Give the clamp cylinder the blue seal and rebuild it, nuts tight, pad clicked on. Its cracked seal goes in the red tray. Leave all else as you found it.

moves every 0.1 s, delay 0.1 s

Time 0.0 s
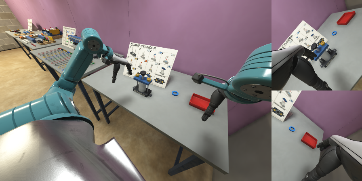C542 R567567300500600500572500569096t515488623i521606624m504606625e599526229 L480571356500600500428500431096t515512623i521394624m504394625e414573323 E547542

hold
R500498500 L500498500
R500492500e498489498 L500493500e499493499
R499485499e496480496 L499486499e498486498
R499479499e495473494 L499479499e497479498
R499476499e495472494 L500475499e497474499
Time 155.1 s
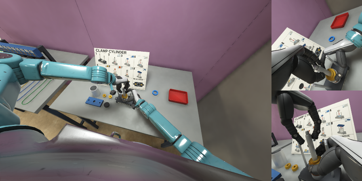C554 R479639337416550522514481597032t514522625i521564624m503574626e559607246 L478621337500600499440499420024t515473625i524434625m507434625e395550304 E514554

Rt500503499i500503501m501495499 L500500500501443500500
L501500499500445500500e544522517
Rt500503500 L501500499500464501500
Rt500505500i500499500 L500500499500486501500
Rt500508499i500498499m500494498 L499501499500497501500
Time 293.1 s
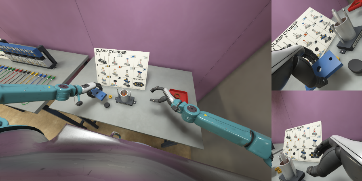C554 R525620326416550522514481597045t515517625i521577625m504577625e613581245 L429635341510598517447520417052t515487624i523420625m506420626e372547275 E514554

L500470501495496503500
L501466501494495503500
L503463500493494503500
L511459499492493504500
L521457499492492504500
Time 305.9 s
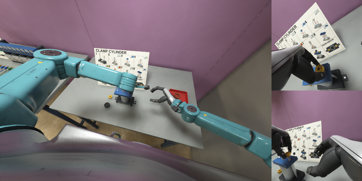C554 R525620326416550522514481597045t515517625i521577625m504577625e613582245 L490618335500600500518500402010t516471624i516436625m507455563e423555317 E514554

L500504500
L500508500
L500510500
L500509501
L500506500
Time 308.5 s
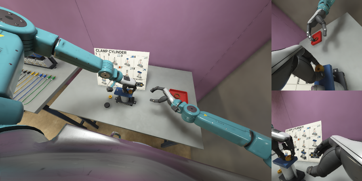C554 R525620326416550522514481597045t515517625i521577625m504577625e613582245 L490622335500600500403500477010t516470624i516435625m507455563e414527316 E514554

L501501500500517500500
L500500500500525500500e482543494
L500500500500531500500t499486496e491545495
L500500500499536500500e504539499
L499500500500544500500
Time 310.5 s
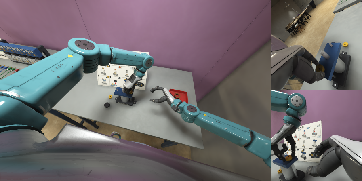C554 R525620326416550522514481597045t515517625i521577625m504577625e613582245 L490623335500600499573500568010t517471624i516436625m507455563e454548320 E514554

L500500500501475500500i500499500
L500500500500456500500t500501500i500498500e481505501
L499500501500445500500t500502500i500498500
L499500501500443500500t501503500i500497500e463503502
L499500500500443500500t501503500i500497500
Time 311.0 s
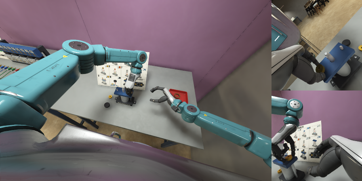C554 R525620326416550522514481597045t515517625i521577625m504577625e613581245 L490622335500600500526500597015t516474624i516432626m507455563e447550321 E514554

L499500500500444500500t500503500m500501504
L499500500500444499500t499501500m500502507e447498494
L500500500500443499500m500502507
L500500500500443499500t499500500i499500500m500500506e449490487
L499500500500445499500m500499505
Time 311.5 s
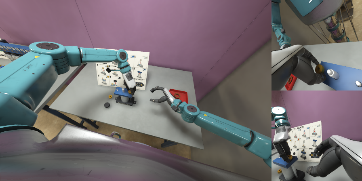C554 R525620326416550522514481597045t515517625i521577625m504577625e613581245 L490622335499600500431499572018t516477624i516430626m507457569e422549318 E514554

L499500500500454499500
L500500499500465499500e482481494
L500500500501470499500t500501500
L499500500501472500500e502470502
L500500499500475499500e501476501
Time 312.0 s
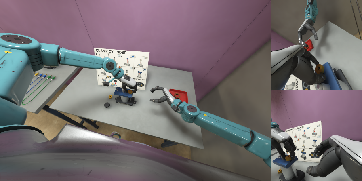C554 R525620326416550522514481597045t515517625i521577625m504577625e613582245 L490623335499600500400499502018t515476624i515429626m507457574e408540314 E514554

L501499498499477499500e496496498
L501500498499478500500e488516494
L500500500500477500500e484528491
L500500501501475500500
L500500501501467500500
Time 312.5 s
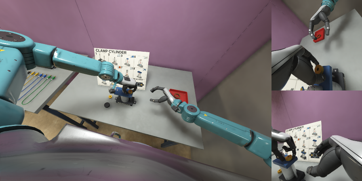C554 R525620326416550522514481597045t515517625i521577625m504577625e613581245 L490622334499600499408499461019t515477624i515429626m507457574e405541312 E514554

L500500501501457500500
L500500501501449499500
L501499501501445499500
L501500500500444500500e539525510
L501500500500445501500
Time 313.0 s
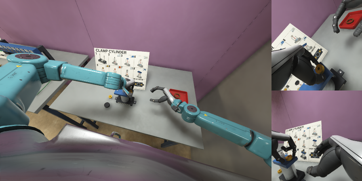C554 R525620326416550522514481597045t515517625i521577625m504577625e613581246 L490622335500600500463500407019t515477624i515429626m507457574e409556312 E514554

L500500499501460501500
L500501498500482501500
L500501499500496501500
L500500500
hold
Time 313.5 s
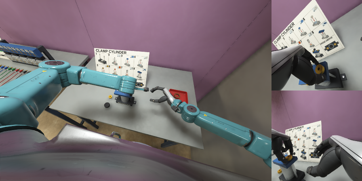C554 R525620326416550522514481597045t515517625i521577625m504577625e613582245 L490622335501600500519500402019t515477624i515429626m507457574e422564314 E514554

Lt500496500i500505500
L500501500500501500500t500495500i500506500
L500501500500502500500i500506500
L500501500500504500500t500496500i500505500
L500501500500506500500t500501500i500503499
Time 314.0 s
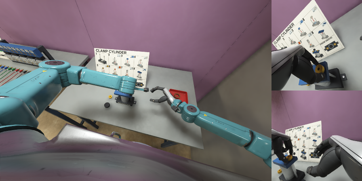C554 R525620326416550522514481597045t515517625i521577625m504577625e613582245 L490623335500600500518500402013t515473624i515434626m507457574e422564314 E514554

L500501500500510500500t500495499i501508498m500500499e492492501
L500501500500519500500t501488497i502513496m500500497
L500501500499535500500t501484496i503516495
L500500499499548500500m500500497
L500500499500554500500t501484495i503516495m500500497e464476490
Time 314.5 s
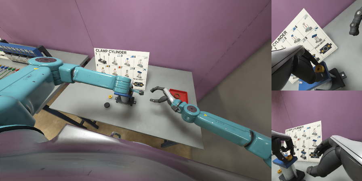C554 R525620326416550522514481597045t515517625i521577625m504577625e613581245 L490623335500600500486500401010t515472624i515436625m507456572e414559313 E514554

L500501499500553500500m500500497
L500501499499549500500t501485496m500500497
L500501498498546499500e497467504
L500500499499539499500m500500497e510462510
L499500500500530500500
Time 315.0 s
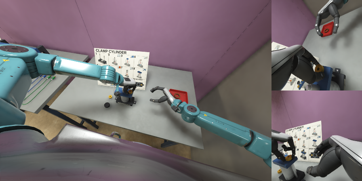C554 R525620326416550522514481597045t515517625i521577625m504577625e613582245 L490623335499600500413499451010t515471624i516436626m507456567e404545311 E514554

L499500500500524500500m500500497
L499500501500523500500e504504502
L500500500500525500500e498524498
L500500500500532501500m500499499e500536497
L500500500500539500500e509535500
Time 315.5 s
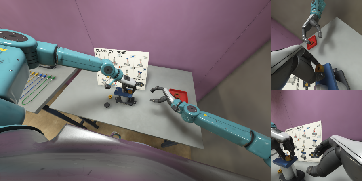C554 R525620326416550522514481597045t515517625i521577625m504577625e613581245 L490623335500600500400500498010t516471624i516436626m507456564e407541314 E514554

L499500500499545500500
L499500500500550500500
L500500500500553500500
L500500500500555500500e550503512
L499500500500555500500
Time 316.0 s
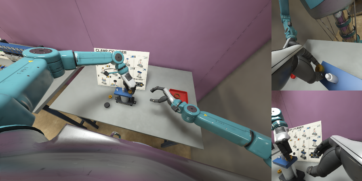C554 R525620326416550522514481597045t515517625i521577625m504577625e613581245 L490623335500600500431500572010t516471624i516436626m507455563e421553317 E514554

L499500500501555501500e551496507
L500500500501555501500e550492504
L500500500501555501500
L499500500501554501500
L499500501501554500500e526491499
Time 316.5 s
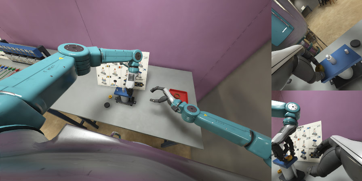C554 R525620326416550522514481597045t515517625i521577625m504577625e613581245 L490623335501600500523500597010t516471624i516436626m507455563e446552320 E514554

L500500501500543500500
L500499501500522501500
hold
hold
L500500500
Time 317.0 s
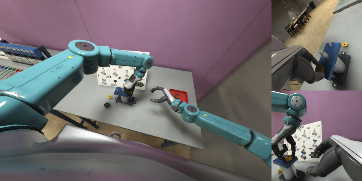C554 R525620326416550522514481597045t515517625i521577625m504577625e613582245 L490623335500600500574500568010t515471624i516436626m507455563e454549320 E514554

Lt501489497i501513496
L500500500500497500500t500496499i500504499
L500500500500492500500t500501500i500499500
L500500500500474499500t500501500i501499500
L500500500500455499500t501502500i501498500
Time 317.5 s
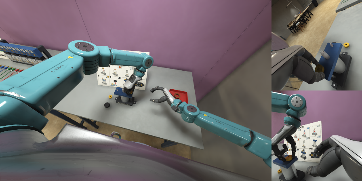C554 R525620326416550522514481597045t515517625i521577625m504577625e613582245 L490623335500600500567500574013t515473624i515434626m507455563e454550320 E514554

L499500501500446500500i500498500e472505502
L500500500500444500500t501505500i500496500m500500502
L501500500500444500500t500504500i499496500m500501505
L500500500500444499500t500502500m500502507e449500496
L499500500500443499500i499500500m499501507
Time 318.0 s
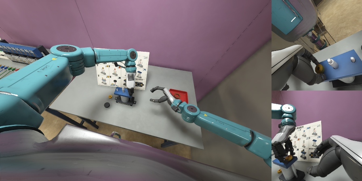C554 R525620326416550522514481597045t515517625i521577625m504577625e613581245 L490623335499600500475499597020t515477624i515429626m507456567e438552320 E514554

L499499500500443499500m499500506e445496489
L500500499500444499500m500500502
L500500499500446499500m500499502e456488486
L500500499500454499500
L500500499500463499500e482479495
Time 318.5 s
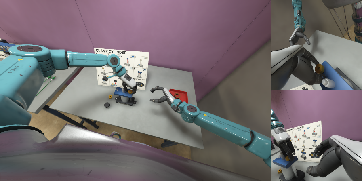C554 R525620326416550522514481597045t515517625i521577625m504577625e613582245 L490623335499600500405499531018t515477624i515429626m506457573e412550315 E514554

L500500499501468499500t500501500m500500501
L499500499501470499500e493482498
L500500498500471499500t500502500e492496496
L501500498499472499500t500501500e489513493
L501500499499472500500
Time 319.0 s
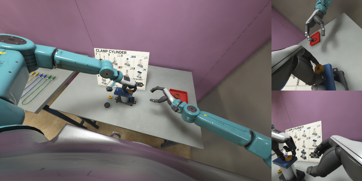C554 R525620326416550522514481597045t515517625i521577625m504577625e613581245 L490623335499600500403499475019t515477624i515429626m506457574e406541313 E514554

L500500501500469500500
L500500501501461500500
L500500501501453500500
L501499501501448500500
L501499501501445500500e532526508
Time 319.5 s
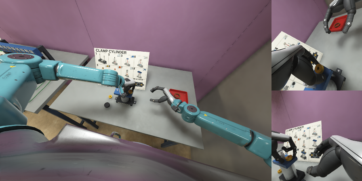C554 R525620326416550522514481597045t515517625i521577625m504577625e613581246 L490623335499600499442499419020t515478624i515429626m506457574e404554310 E514554

L501500500501444500500
L501500500501447500500e544522509
L500500499500466501500
L500500499500487501500
hold
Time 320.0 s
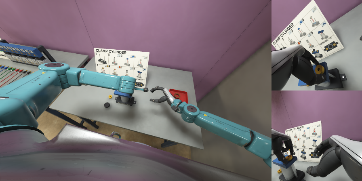C554 R525620326416550522514481597045t515517625i521577625m504577625e613582245 L490622335501600500519500402020t515478624i515429626m506457574e421565313 E514554

hold
hold
hold
L500501500500501501500t500497500i500505499
L500501500500502500500t500495500i500507499
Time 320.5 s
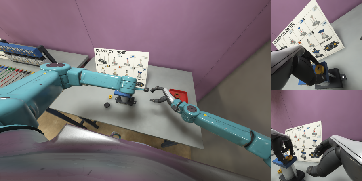C554 R525620326416550522514481597045t515517625i521577625m504577625e613581245 L490623335500600500519500402019t515478624i515429626m506457574e422566313 E514554

L500500500500503500500t500495500i500506500
L500500500500505500500t500496500i500504500
L500500500500510500500t500496500i500499500
L500500500500517500500t500496499i501506498m500500499
L500501500500531500500t501490497i502512496m500500497
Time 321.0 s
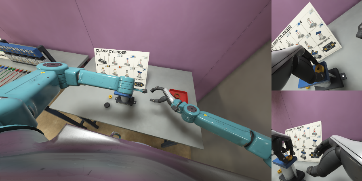C554 R525620326416550522514481597045t515517625i521577625m504577625e613581245 L490623335500600500507500400012t515472625i515433626m506457574e420565313 E514554

L500501500500546500500t501486496i503517495e464479493
L499500500499553500500m500500497
L499500499499554500500t500486496m500500497
L500500499499549499500m500500497e481473496
L500500499499544499500m500500497e495467504
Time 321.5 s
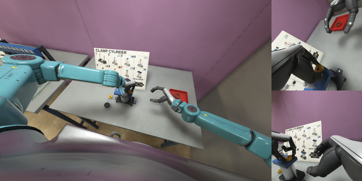C554 R525620326416550522514481597045t515517625i521577625m504577625e613581245 L490623335499600500430499429010t516471624i516436625m506456570e404555310 E514554

L499500499499539499500
L499500500500533500500m500500497
L499500501500528500500
L499500501500526500500m500500497
L500500501500528500500e503517500
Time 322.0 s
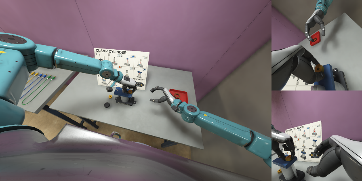C554 R525620326416550522514481597045t515517625i521577625m504577625e613581245 L490623335500600500401500483010t516471624i516435625m507456566e406541313 E514554

L500500500500535501500e504533498
L499500500499540500500m500499498
L499500500499545500500
L500500500500551500500
L500500500500554500500
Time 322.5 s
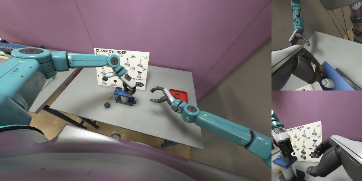C554 R525620326416550522514481597045t515517625i521577625m504577625e613582245 L490623335500600500414500550010t516471624i516436625m507455563e412552314 E514554

L500500500500555501500e551503513
L500500500500555501500
L500499500500555501500e553496507
L500499500500555501500e551492504
L500499500501556501500
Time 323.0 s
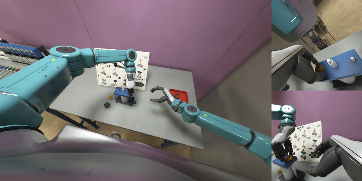C554 R525620326416550522514481597045t515517625i521577625m504577625e613581245 L490623335501600500494500600010t516471624i516436625m507455562e437553320 E514554

L500499500501556501500
L500499500501555501500e528491499
L500499500501541501500
L500499500501520501500
hold
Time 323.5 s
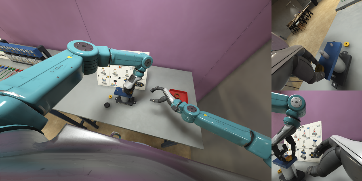C554 R525620326416550522514481597045t515517625i521577625m504577625e613581245 L490623335501600500572500569010t516471624i516436625m507455562e453549320 E514554

hold
L500499500500500501500
hold
hold
L500499500500498500500t500491497i501511497
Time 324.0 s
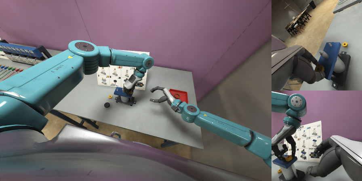C554 R525620326416550522514481597045t515517625i521577625m504577625e613581245 L490623335500600500573500568010t516471624i516436625m507455562e454549320 E514554

L500499500500493500500t500497499i500503499
L500499500501475500500t500501500i500499500
L500500500501456500500t500501500i500498500
L500500500500445499500t500501500i500498500e471505502
L500500500500443499500t500502500i500498500
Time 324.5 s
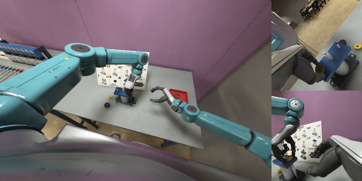C554 R525620326416550522514481597045t515517625i521577625m504577625e613581245 L490623335500600501536500593014t516474624i516433625m507455562e450552320 E514554

L500500501500444500500t501503500i500498500
L499500500499444500500t501502500m500500501e450502496
L499500500500444499500t500502500i500498500m500501505
L500500500500444499500m500502507e446496489
L500500499500444499500t499501500m500502507
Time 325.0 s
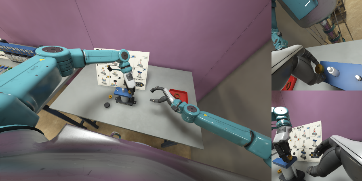C554 R525620326416550522514481597045t515517625i521577625m504577625e613581245 L490623335499600501438499579018t516476624i516430625m507456565e427553319 E514554

L500500499500445499500m500500506e455489486
L500500500500453499500m500499505e468483490
L500500500500463499500
L499501499501468499500
L499501498501470500500t500501501
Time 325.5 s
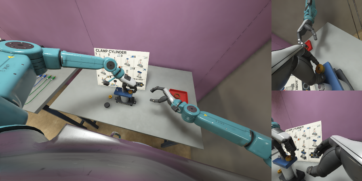C554 R525620326416550522514481597045t515517625i521577625m504577625e613581245 L490623335499600500400499506018t515476624i516430625m507457574e408546313 E514554

L499500498500471499500e494494497
L501500498500472499500
L501500499500472499500i499500500
L500500500500468500500
L500500501500460500500
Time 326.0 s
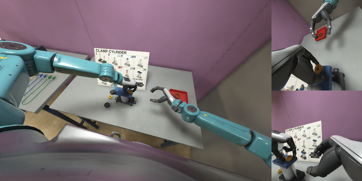C554 R525620326416550522514481597045t515517625i521577625m504577625e613582245 L490623335500600500411499455019t515477625i515430625m507456574e404545311 E514554

L501499501501452500500
L501499501501447500500e521526505
L501499501501444500500
L501500501501444500500e542524511
L501500500501449500500
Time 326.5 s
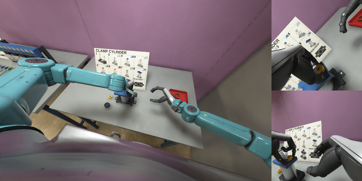C554 R525620326416550522514481597045t515517625i521577625m504577625e613581245 L490623335500600499481499402019t515477625i515429625m507456574e410559311 E514554

L500500499500468501500
hold
hold
hold
Lt500498500i500501500
